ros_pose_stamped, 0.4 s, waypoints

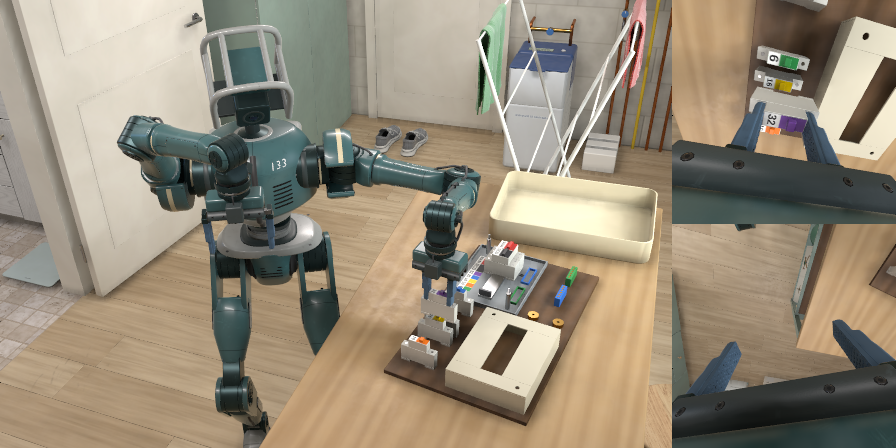R 485 -12 347, 0 0 -100, 0 100 0, 110. L 466 401 155, 0 0 -100, 57 82 0, 44. Base. Camera 1746 149 1173, -85 2 -53, 6 100 -5
right_pose: {position: {x: 0.4850, y: -0.0116, z: 0.3471}, orientation: {x: 0.000, y: -1.000, z: 0.000, w: 0.000}}
right_gripper: {position: 0.1100}
left_pose: {position: {x: 0.4655, y: 0.4014, z: 0.1548}, orientation: {x: 0.300, y: 0.954, z: -0.001, w: 0.002}}
left_gripper: {position: 0.0440}
base: {forward: 0.0000, left: 0.0000, turn_left: 0.000}

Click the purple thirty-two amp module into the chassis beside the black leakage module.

right_pose: {position: {x: 0.4849, y: -0.0117, z: 0.3472}, orientation: {x: 0.000, y: -1.000, z: 0.000, w: 0.000}}
left_pose: {position: {x: 0.3523, y: 0.5001, z: 0.1547}, orientation: {x: 0.300, y: 0.954, z: -0.003, w: 0.000}}
left_gripper: {position: 0.0333}
base: {forward: 0.0000, left: -0.0001, turn_left: 0.000}
